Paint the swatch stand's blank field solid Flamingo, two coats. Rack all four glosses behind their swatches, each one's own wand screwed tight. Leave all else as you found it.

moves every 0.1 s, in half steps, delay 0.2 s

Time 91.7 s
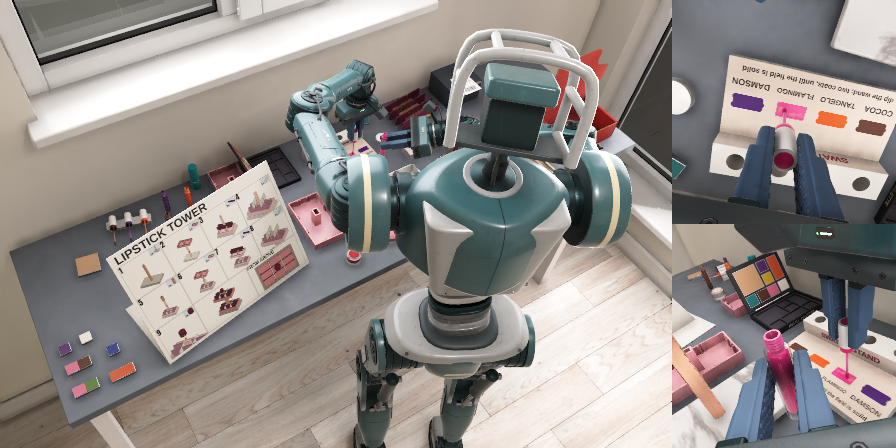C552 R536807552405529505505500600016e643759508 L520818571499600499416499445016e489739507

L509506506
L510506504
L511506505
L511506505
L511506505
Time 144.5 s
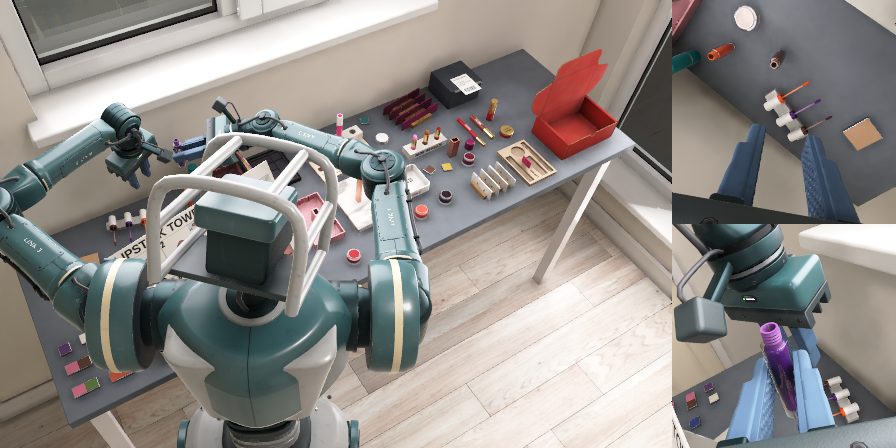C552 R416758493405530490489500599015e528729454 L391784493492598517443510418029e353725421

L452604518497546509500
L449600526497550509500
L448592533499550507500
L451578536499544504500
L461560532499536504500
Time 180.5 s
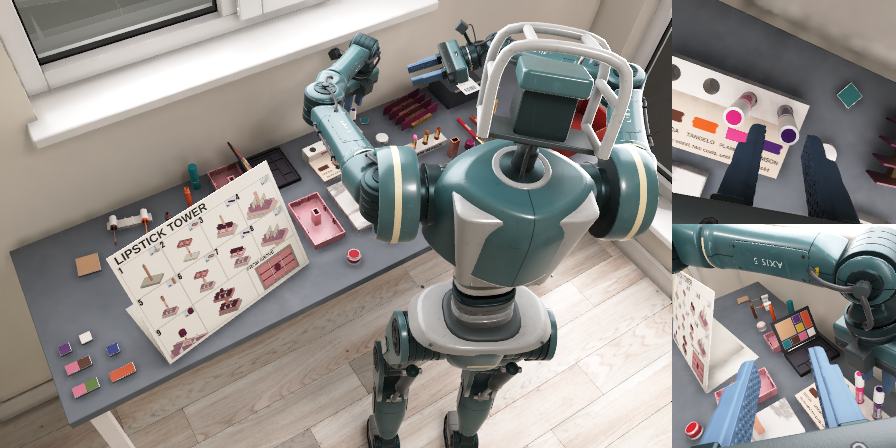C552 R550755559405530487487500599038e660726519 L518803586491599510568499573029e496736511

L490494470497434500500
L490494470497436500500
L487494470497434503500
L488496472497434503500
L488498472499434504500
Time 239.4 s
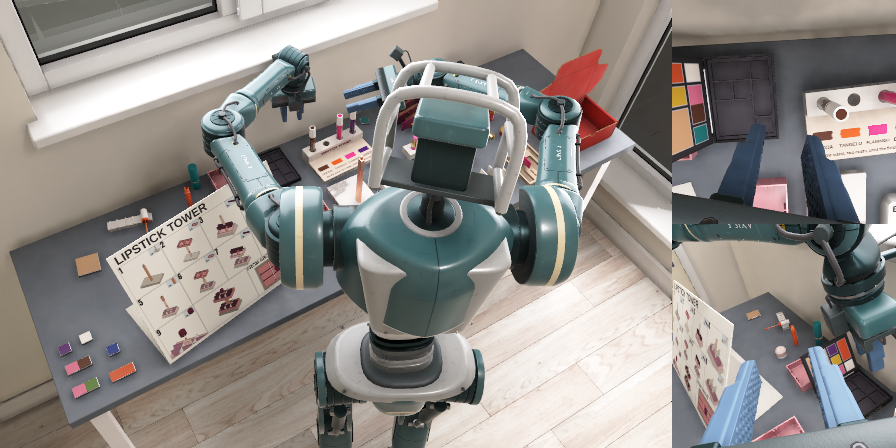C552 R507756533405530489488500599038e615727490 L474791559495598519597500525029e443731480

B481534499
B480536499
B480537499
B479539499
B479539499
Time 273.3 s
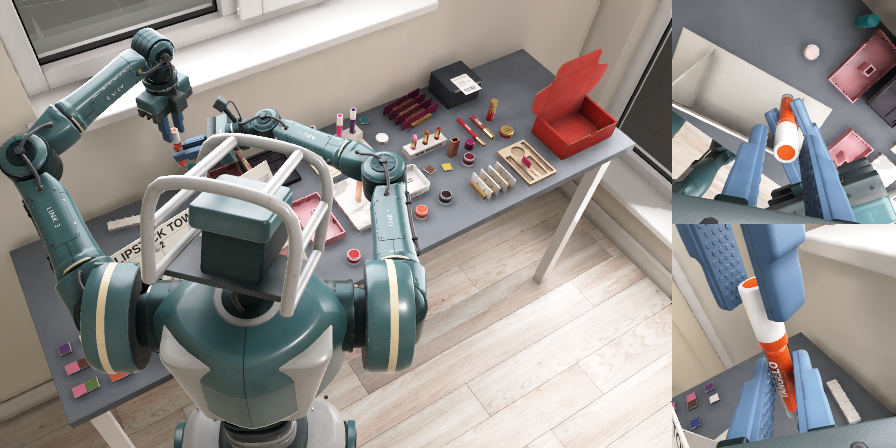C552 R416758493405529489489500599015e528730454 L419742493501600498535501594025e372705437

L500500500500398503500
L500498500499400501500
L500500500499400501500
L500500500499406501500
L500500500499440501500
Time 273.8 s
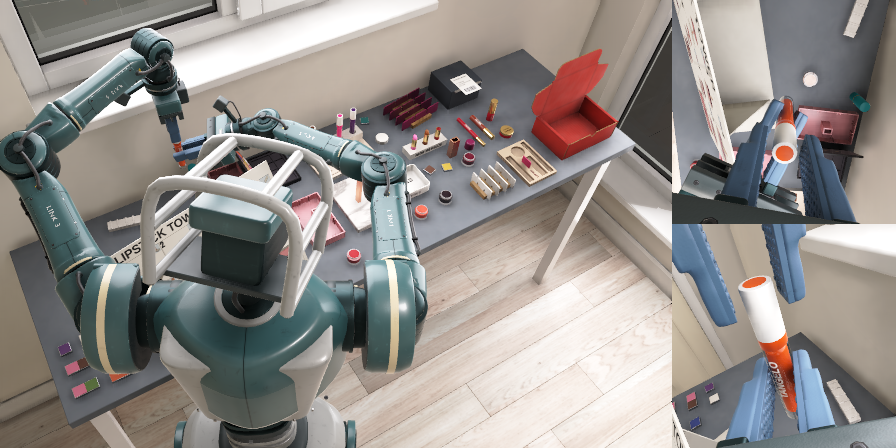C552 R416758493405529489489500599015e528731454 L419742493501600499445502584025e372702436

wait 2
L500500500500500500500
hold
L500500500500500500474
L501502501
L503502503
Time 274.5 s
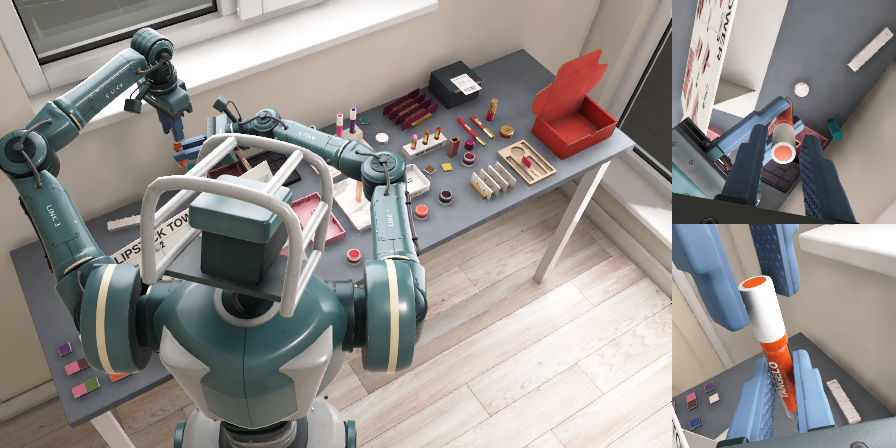C552 R416758493405529489489500599015e528731454 L419742493501600498425502566022e373702436

L503502503
hold
hold
L501500501500506500500
L501500501501540499500
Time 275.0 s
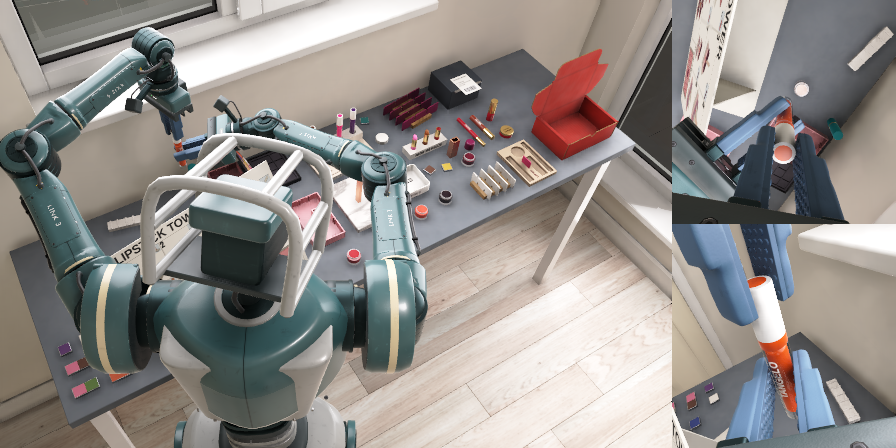C552 R416758493405529489489501599015e528731454 L419742493501600498425502566015e373702436

L501502501503578497500
L501502501503596497500e499504501
L501500501501602496500
L503500500501602496500
L503502500501600496500
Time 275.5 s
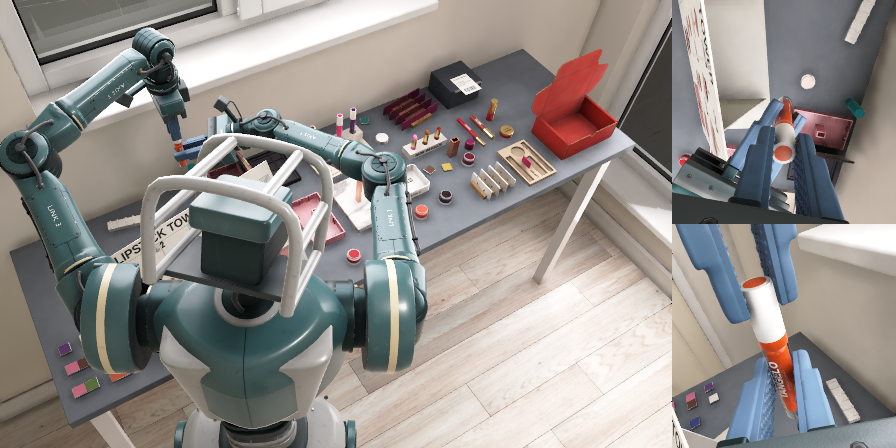C552 R416758493405529489489501599015e528730454 L419742494501600499481501598015e373703436

L503502500500600497500
L503500500500602497500
L501500499500602497500
L501502499499602496500e500504500
L501502499499600496500
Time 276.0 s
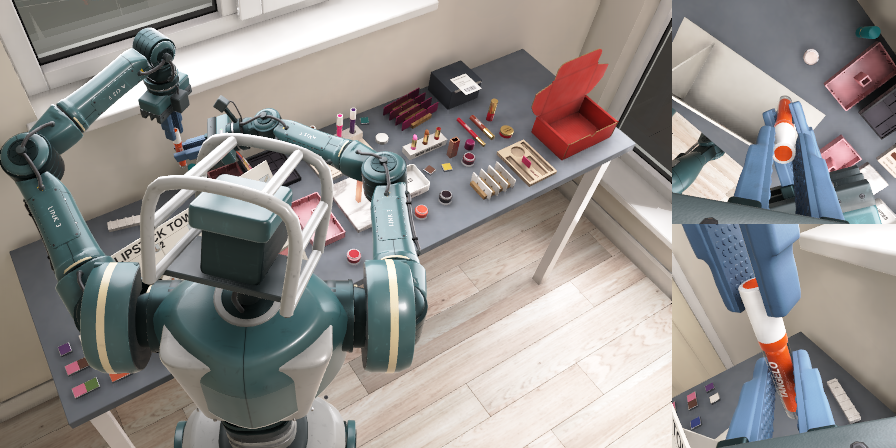C552 R416758493405529489489501599015e528731454 L419742494500600499559501581015e373706437

L501500499500600497500
L501500499500602497500
L501502499500602497500
L500502500500602497500
L500502500501594499500
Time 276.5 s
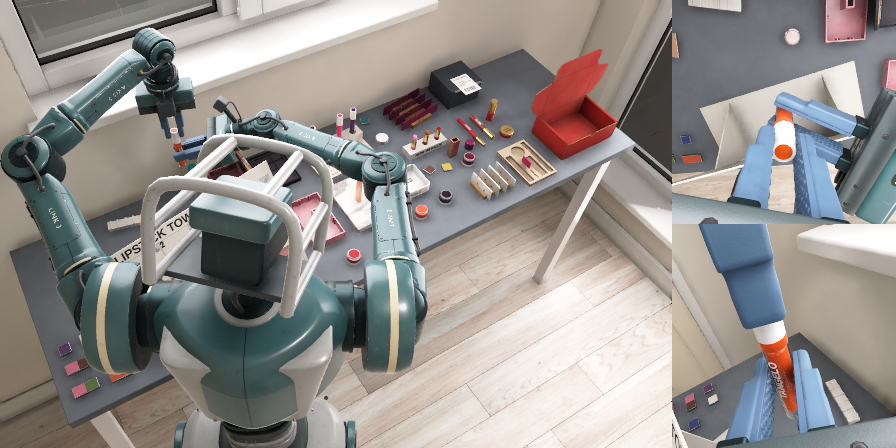C552 R416758493405529490490500599015e528731454 L419742493501600499600499502016e373707438

L501500501501560499500
hold
L500500500500506500500
hold
hold
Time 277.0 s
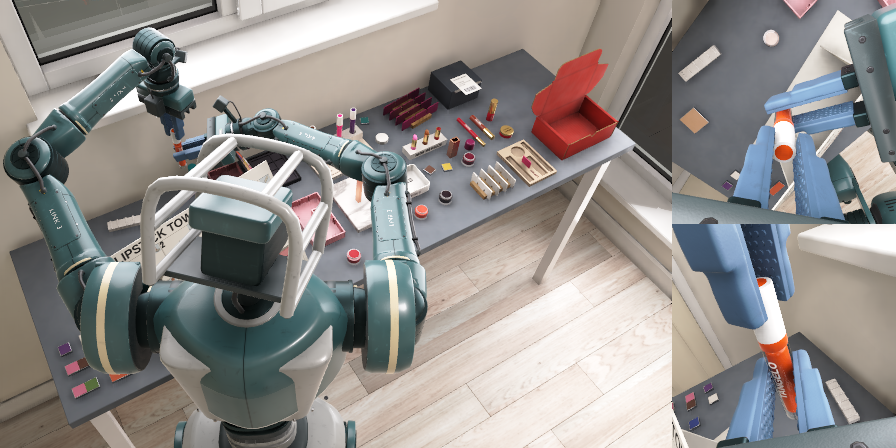C552 R416758493405529490489500599015e528730454 L419742494501600499587499451016e373708438

L500502500499500499510
L500502500499500499507
hold
hold
L500498500503500500500
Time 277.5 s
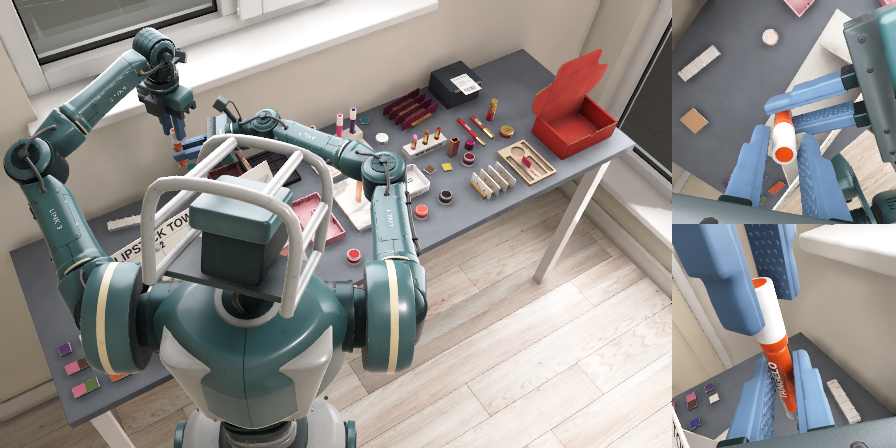C552 R416758493405529489489500599015e528731454 L419742494501600498587498450023e373709438

L500500500506500497500
L500500500510500493500
L500500500513500493500
L501500501515500493500e474498481
L501500501514500491500
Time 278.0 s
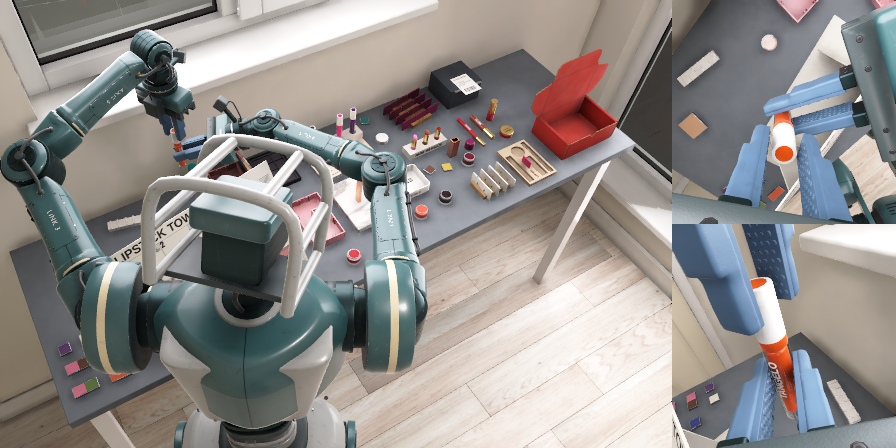C552 R416758493405529489489500599015e528731454 L419742494505600505587498450023e370709436

L500500500511500491500
L500500500507500496500
hold
hold
L500500500500500500477
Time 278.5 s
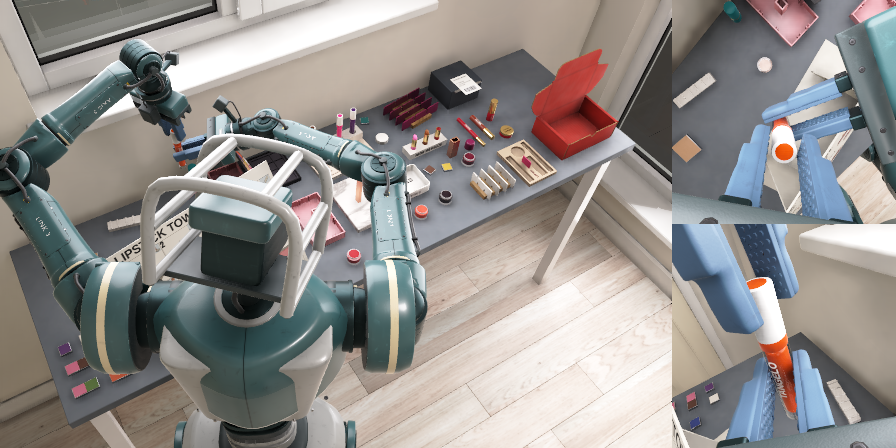C552 R416758493405529489489500599015e528731454 L419742494510599513587498450023e365710433

L500500500
hold
hold
hold
hold
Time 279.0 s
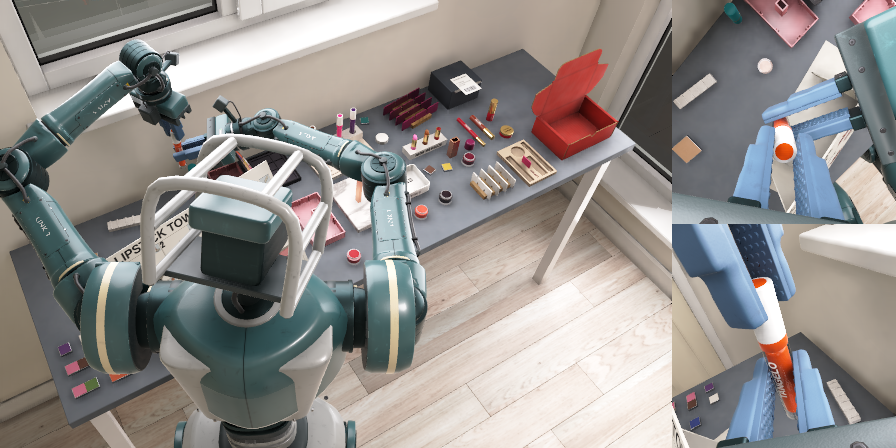C552 R416758493405529489489500599015e528731454 L419742494510599513587498450016e365710433

R500500500500500500523
hold
hold
hold
hold
hold
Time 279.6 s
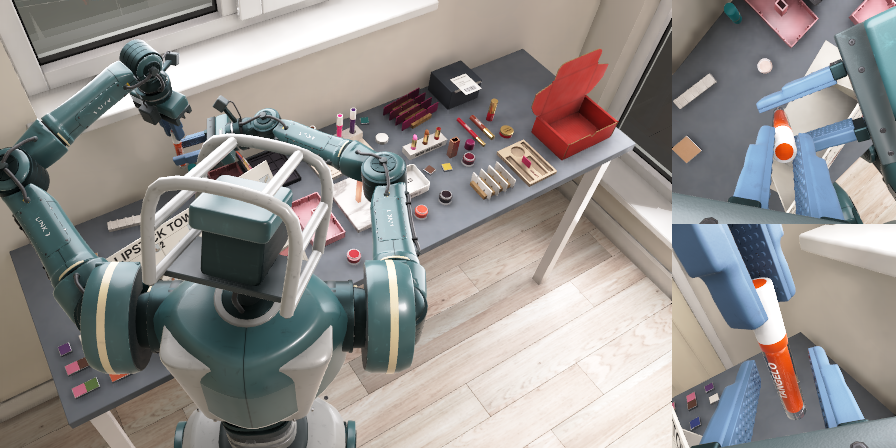C552 R416758493405529489489500599038e528731454 L419742494510599513586498450016e365710433

R508498500
R523492502
R545488505e540484499
R568486505
R581490503 L500504503500494500500
R585496502500500500500 L496514507499484501500
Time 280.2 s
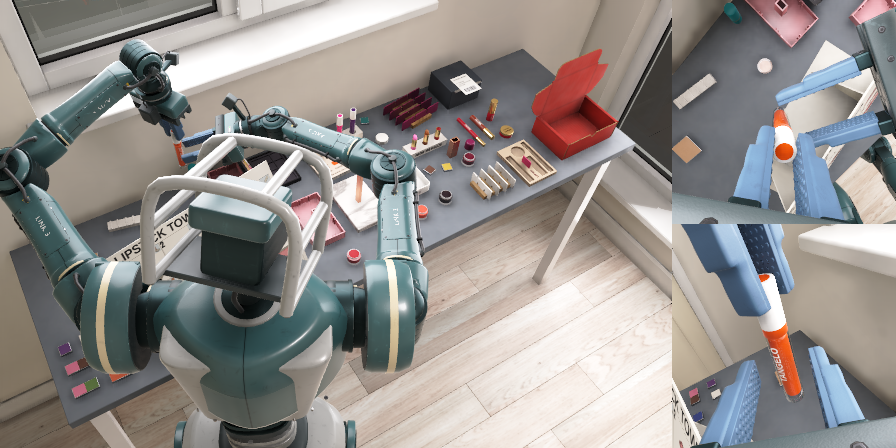C552 R425756494405529489489500599038e536728454 L419742494510599513586498450016e365710433

R572498500 L490526516497472503500
R554500499 L489538523497458503500
R533500501 L486548528499446501500
R516502501 L482556533499436501500
L479560536500434503500
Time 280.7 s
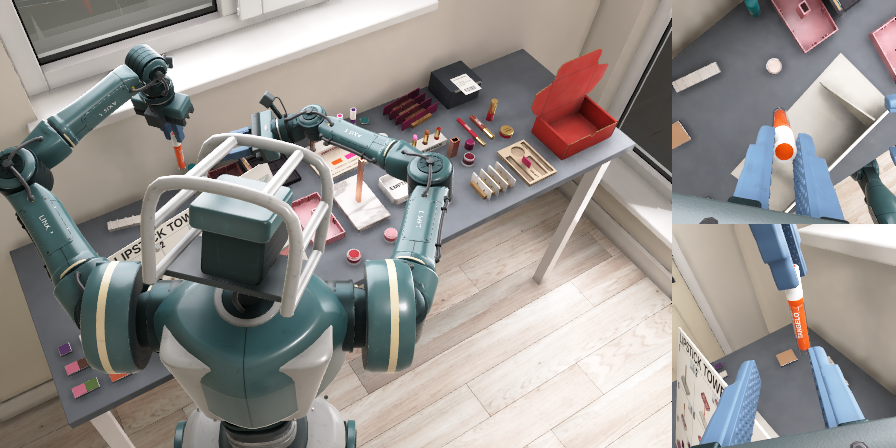C552 R442755494405529490489500599038e550728451 L417750498504599514598499479016e367712435

L479560536501432504500
L482558533503434503500
L485552530504442501500
L486542523504454501500
L489530517504466501500
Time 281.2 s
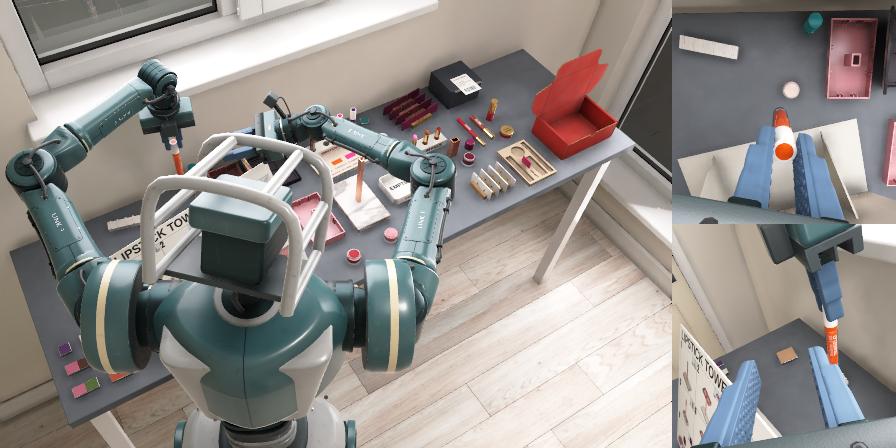C552 R442755494405529489489500599038e551728451 L412767508493599514591500542016e371717439

L495516511504478501500
L499506504
hold
hold
hold
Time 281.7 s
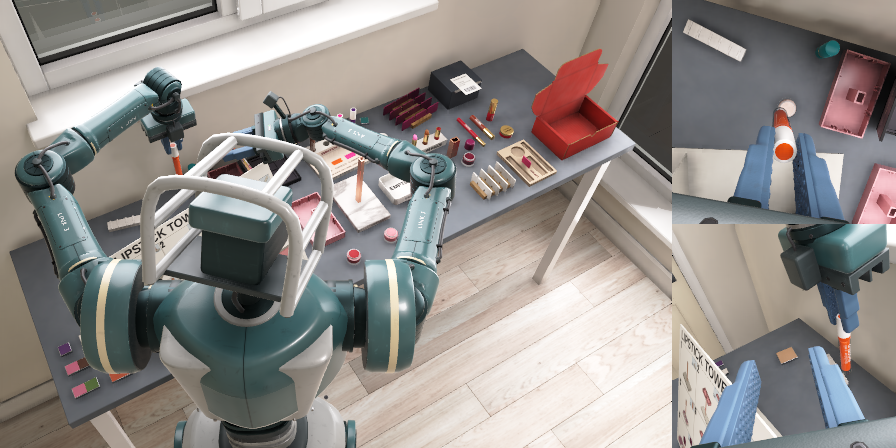C552 R442755494405529489489500599038e551728451 L411770510491598515584500554016e373719440

B501499500
B502497500
B504493500
B505489500
B507486501
B510483501
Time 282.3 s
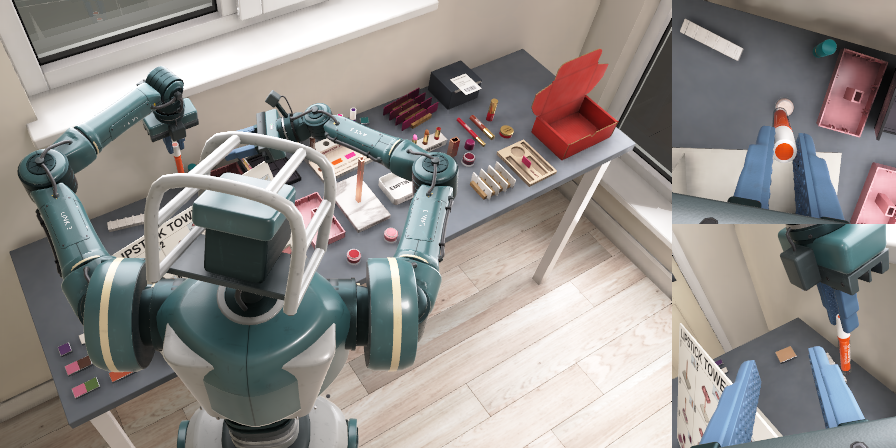C552 R445755496405529489489500599038e553728452 L413770511491598515584500554016e375719442

B512480501
B513477500
B514474500
B516471501
B518468502
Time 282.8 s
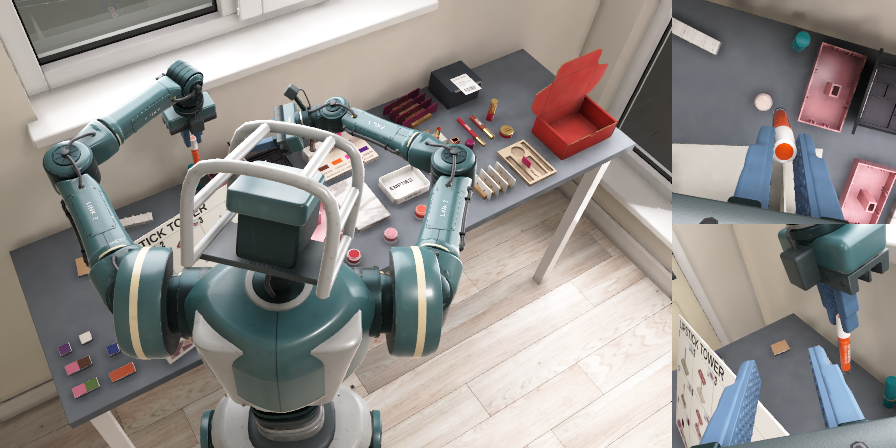C552 R456755502405529489489500599038e564728459 L424770518491598515584500554016e386719448

R501500501 B519467501
B519465501
B520464501
B521463501
B522461501
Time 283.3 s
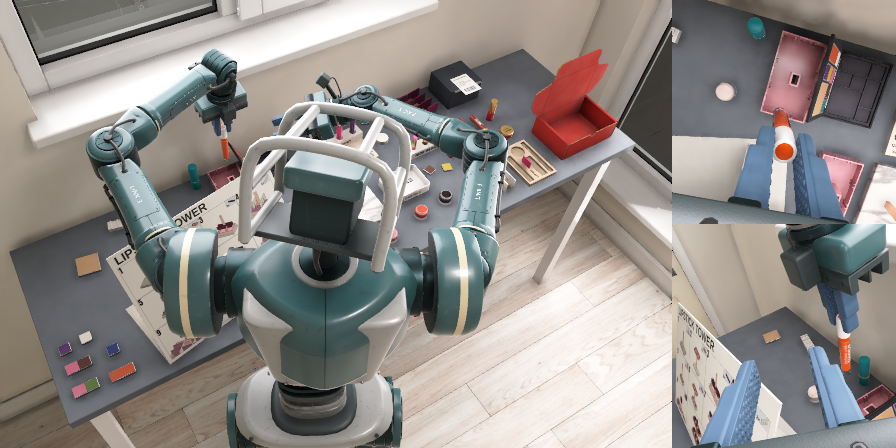C552 R475755513405529489488500599038e582728470 L443770529491598515584500554016e404719458

B522461501
B522461501
B522461501
B522461502
B521461502
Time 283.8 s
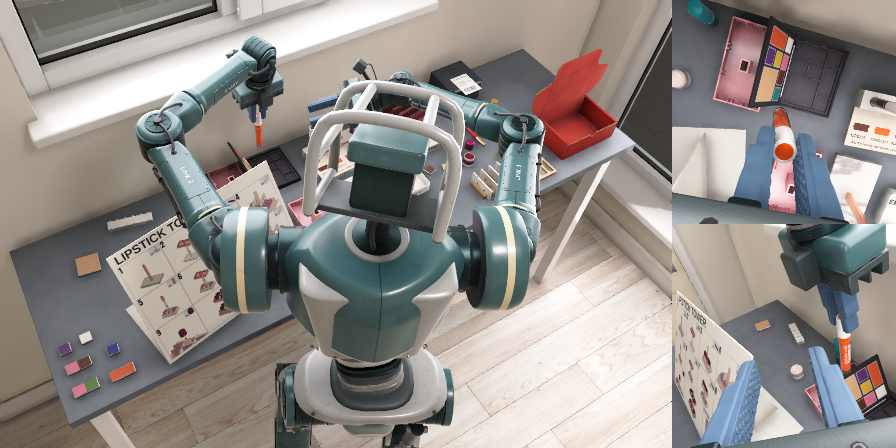C552 R493755525405529488488500599038e602728482 L461770540491598515584500554016e424719470

B521463501
B520464501
B519466501
B518468501
B517470501
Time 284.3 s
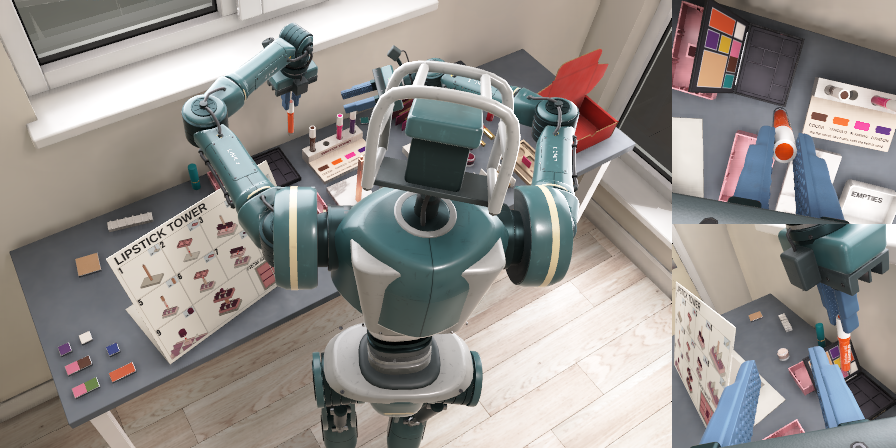C552 R512755536405529488487500599038e621728494 L480770551490598515584500555016e444719481

B515473501
B514475501
B512478500
B510481500
B509485501
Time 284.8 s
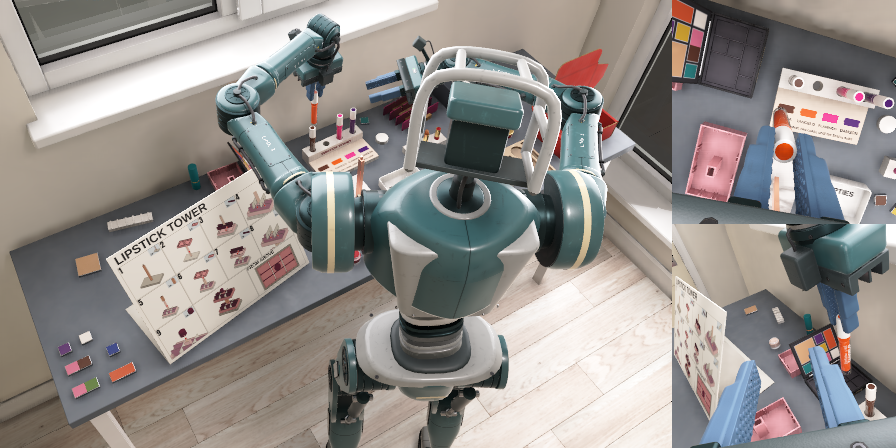C552 R526755544405529488487500599038e635728503 L494770560490598515583500555016e458719489

B507488501
B505491500
B503494500
hold
hold
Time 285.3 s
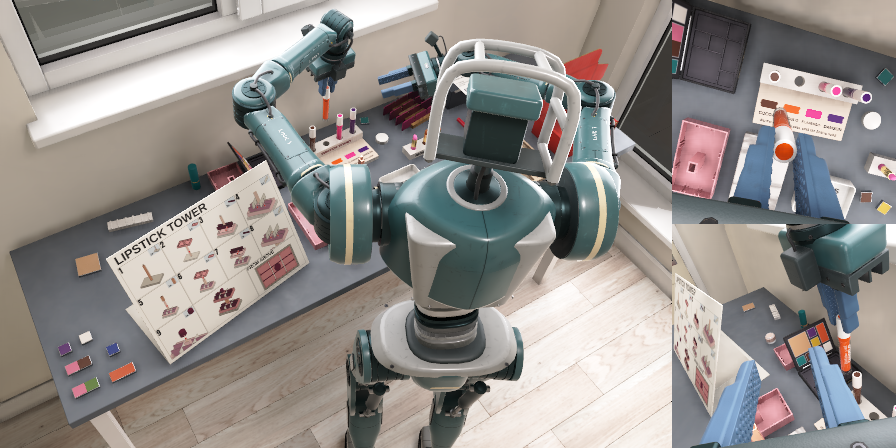C552 R532755548405529487487500599038e641728507 L500770563490598515583500555016e463719492

hold
hold
hold
hold
L499502501
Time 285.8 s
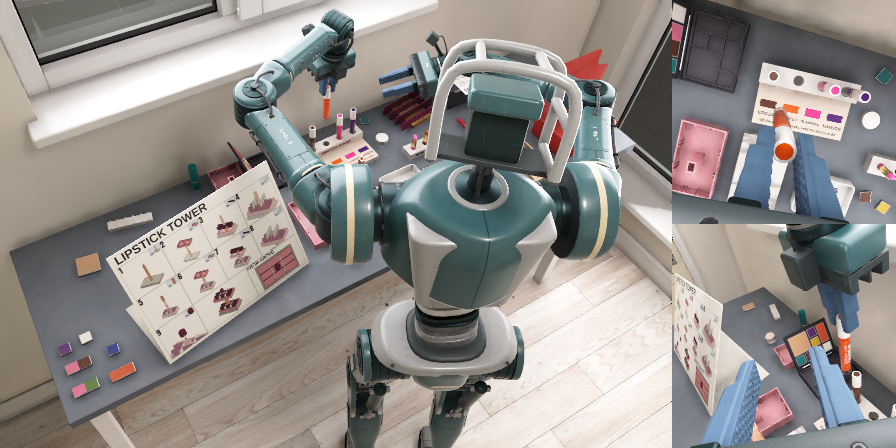C552 R532755548405529487487500599038e641728507 L500770563490598515583500555016e463719492

L499512507
L500528514500500497500
L502546524
L505562532
L506578537
L505588538500500500500
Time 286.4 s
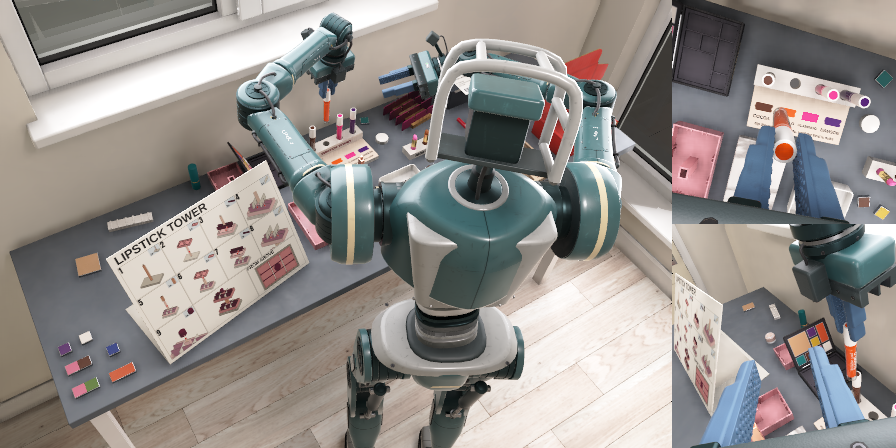C552 R532755548405529487487500599038e641728507 L500778567492599514583499555016e467724495

L499582533
L495572526500500503500
L496554516
L500540506
L500520500
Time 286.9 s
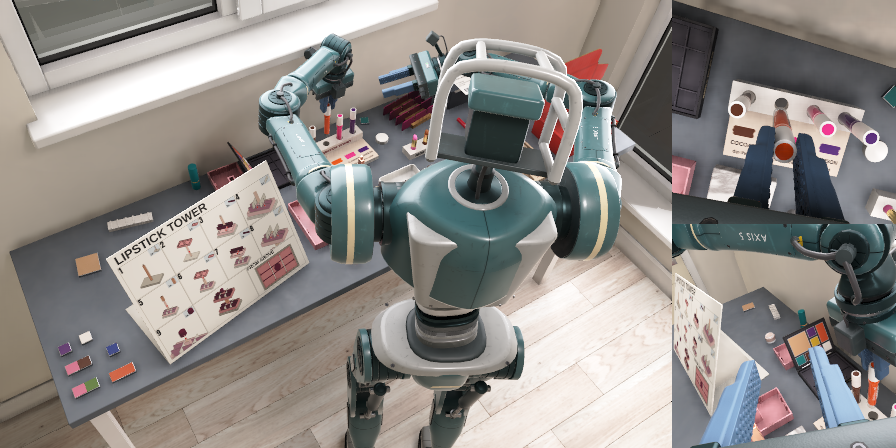C552 R532755548405529487487500599038e641728507 L500800576491599513583500555016e477734499

hold
L500500500
hold
hold
L500506500499500499500
L499512501499500496500
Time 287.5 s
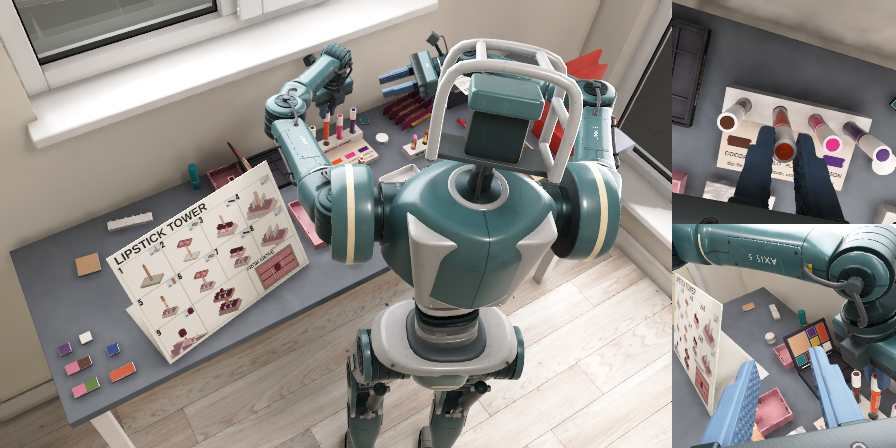C552 R532755548405529487487500599038e641728507 L500802576491599514583500555016e477735499

L499516501
L499514501499500499500
L500514500
L500514500
hold
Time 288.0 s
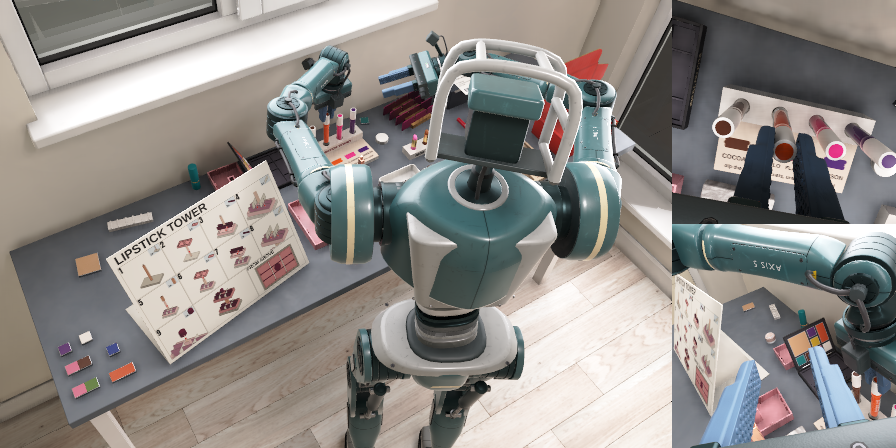C552 R532755548405529487487500599038e641728507 L500806576493599513583499555016e479737500

hold
L500500500
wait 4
L500498500
hold
hold
hold
L499512499
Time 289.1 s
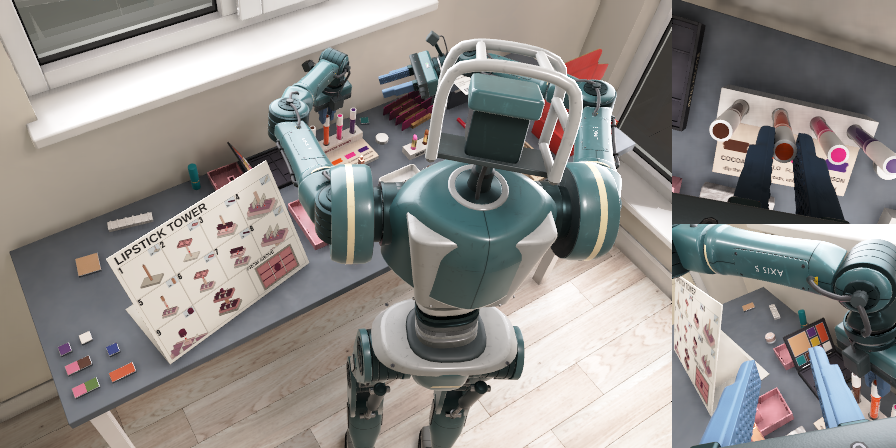C552 R532755548405529487487500599038e641728507 L500807576492599513583499555015e479738500

L499524499
L500524500
L501516501
L500510500
hold
hold
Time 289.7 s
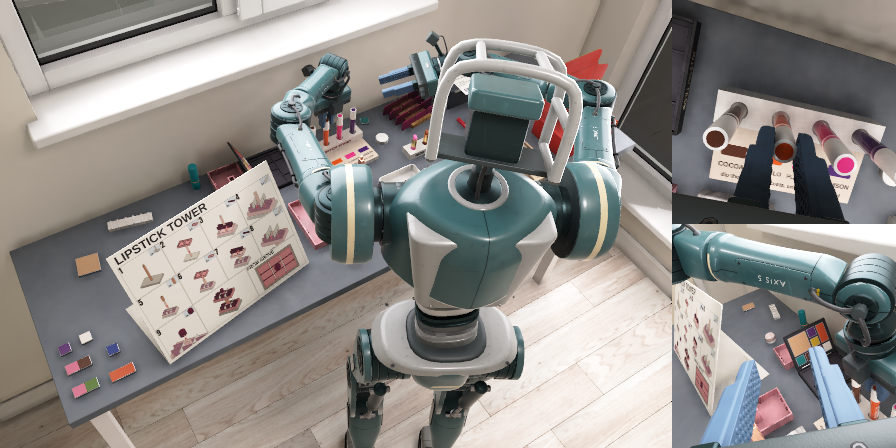C552 R532755548405529487487500599038e641728507 L500812576493599512583499555015e480740500

hold
L500500500500500500512
hold
hold
hold
L500498500
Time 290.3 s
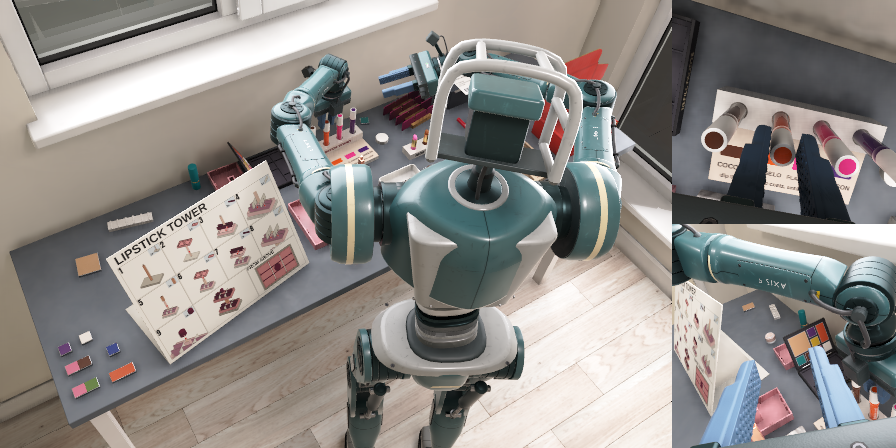C552 R532755548405529487487500599038e641728507 L499812576493599512583499555027e480740500

L500484500
L501466499
L508450486
L518440473
L525438460
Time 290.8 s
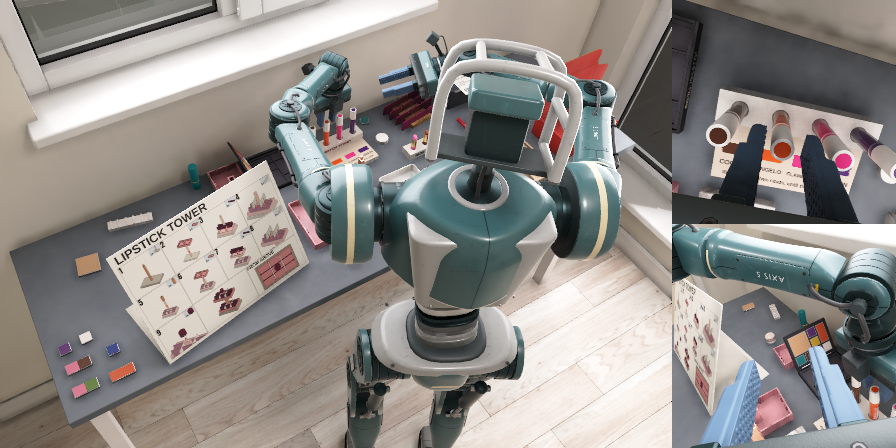C552 R532755548405529487487500599038e641728507 L500807575493599513583499555027e477737499

L529444456
L526458461
L518472473
L508486486
hold
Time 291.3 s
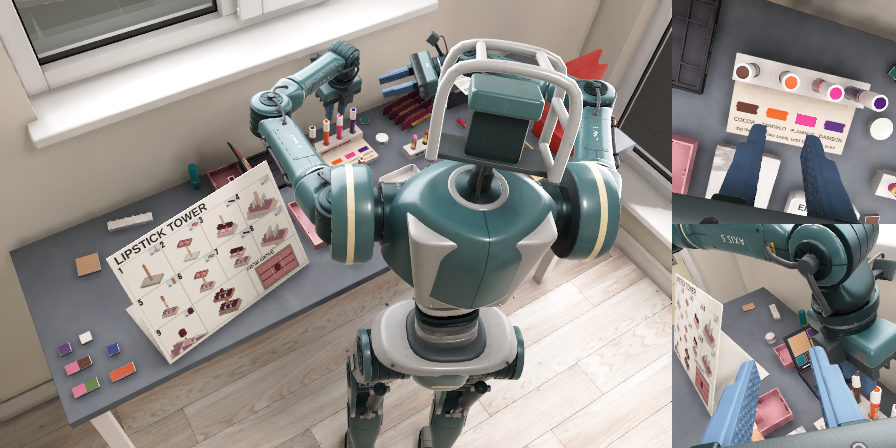C552 R532755548405529487487500599038e641728507 L506793566493599513583499555027e469730496

L501500499
hold
hold
hold
hold
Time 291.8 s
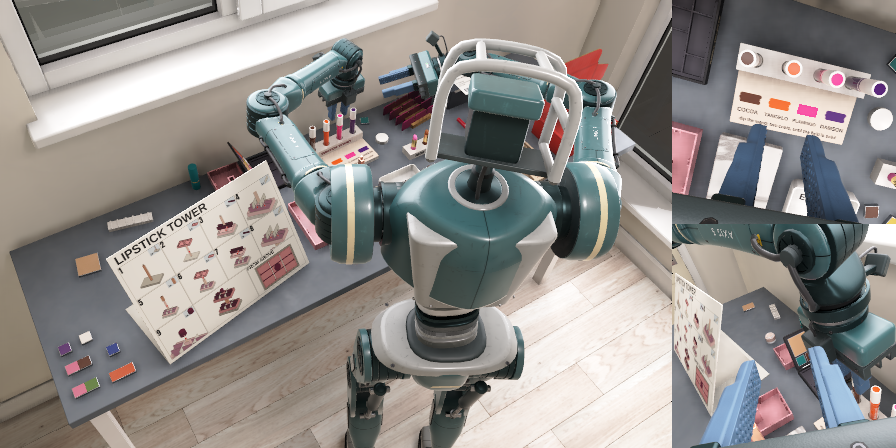C552 R532755548405529487487500599038e641728507 L507792564493599513583499555027e469729496

hold
hold
hold
hold
hold
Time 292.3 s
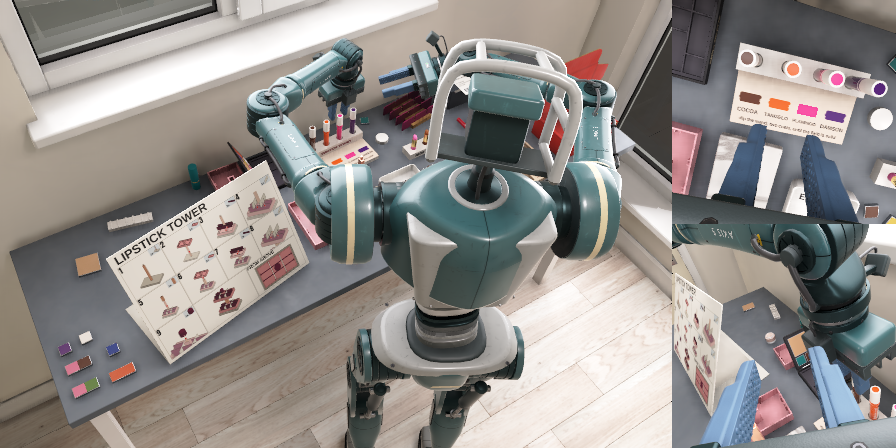C552 R532755548405529487487500599038e641728507 L507792564493599513583499555027e469729496

hold
hold
hold
hold
hold
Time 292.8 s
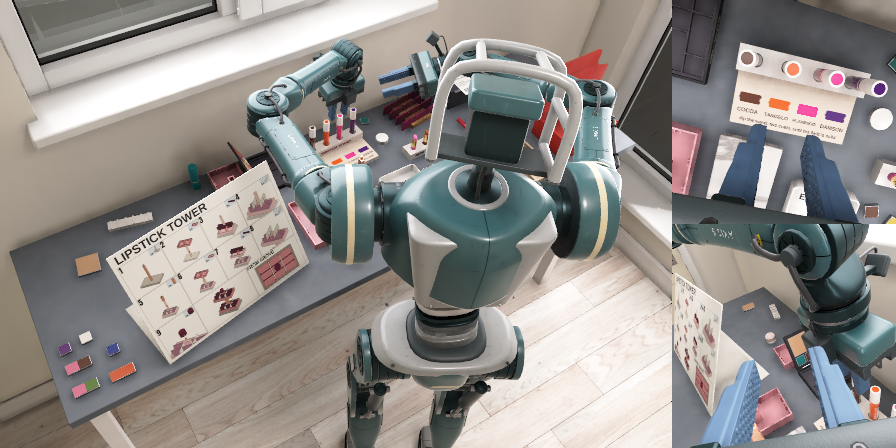C552 R532755548405529487487500599038e641728507 L507792564493599513583499555027e469729496

hold
hold
hold
hold
hold
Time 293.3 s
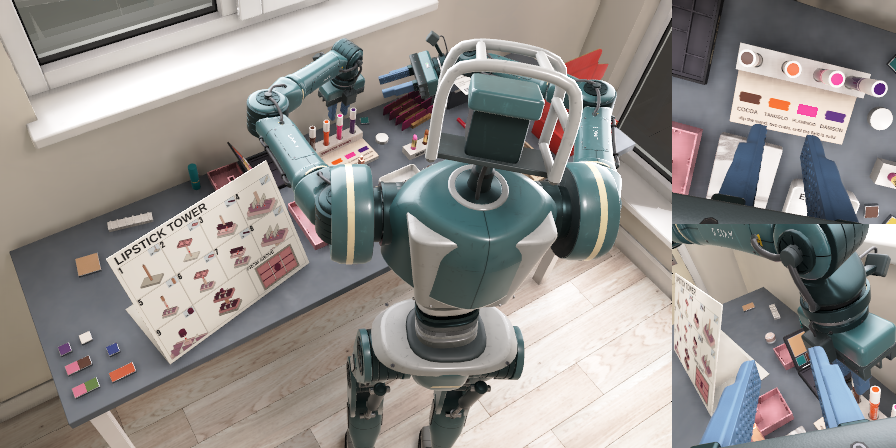C552 R532755548405529487487500599038e641728507 L507792564493599513583499555027e469729496

done
